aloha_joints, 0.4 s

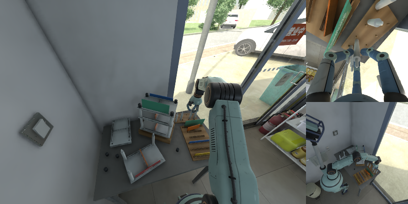R joints 31 50 63 5 61 -28, 537 -334 126, 0 0 -100, 100 -9 0, 22, tips 0 -18 146, 16 9 147, -17 10 146. Torso joints 286. Base. Camera 52 183 747, 72 -24 -65, -31 -95 0
[0.548, 0.868, 1.100, 0.079, 1.070, -0.496, 0.15, 0.000, -0.018, 0.146, 0.016, 0.009, 0.147, -0.017, 0.010, 0.146, 0.286, 0.000, 0.000, 0.000]

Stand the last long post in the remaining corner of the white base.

[0.548, 0.868, 1.100, 0.079, 1.071, -0.496, 0.07, 0.000, -0.010, 0.146, 0.010, 0.005, 0.147, -0.012, 0.007, 0.146, 0.286, 0.000, 0.000, 0.000]
